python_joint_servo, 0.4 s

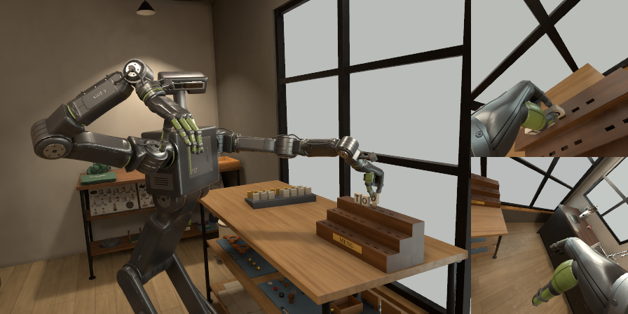R joints 45 111 0 119 112 -87 27, 304 -388 466, 0 0 -100, 100 0 0, 96, tips 15 -12 123, 21 106 124, 4 106 125, -13 107 122, -28 104 102. L joints 82 17 -74 45 36 -85 78, 704 263 206, 4 5 -100, -63 -78 -6, 0, tips 15 -36 124, 17 -57 125, 7 -45 63, -10 -42 56, -22 -42 51. Torso joints 454. Base. Camera 842 -1093 566, -47 87 -15, 88 47 -6
right.servo_j([0.778, 1.935, -0.003, 2.070, 1.951, -1.513, 0.463])
right.gripper.move(0.096)
right.move_thumb(0.015, -0.012, 0.123)
right.move_index(0.021, 0.106, 0.124)
right.move_middle(0.004, 0.106, 0.125)
right.move_ring(-0.013, 0.107, 0.122)
right.move_little(-0.028, 0.104, 0.102)
left.servo_j([1.440, 0.302, -1.294, 0.791, 0.621, -1.491, 1.353])
left.gripper.move(0.000)
left.move_thumb(0.015, -0.036, 0.124)
left.move_index(0.017, -0.057, 0.125)
left.move_middle(0.007, -0.045, 0.063)
left.move_ring(-0.010, -0.042, 0.056)
left.move_little(-0.022, -0.042, 0.051)
torso.move(0.454)
base.move(0.000, 0.000, 0.000)

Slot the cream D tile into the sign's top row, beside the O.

right.servo_j([0.779, 1.934, -0.005, 2.070, 1.951, -1.514, 0.462])
left.servo_j([1.428, 0.304, -1.296, 0.795, 0.615, -1.483, 1.362])
left.move_thumb(0.018, -0.050, 0.120)
left.move_index(0.019, -0.043, 0.120)
left.move_ring(-0.011, -0.042, 0.056)
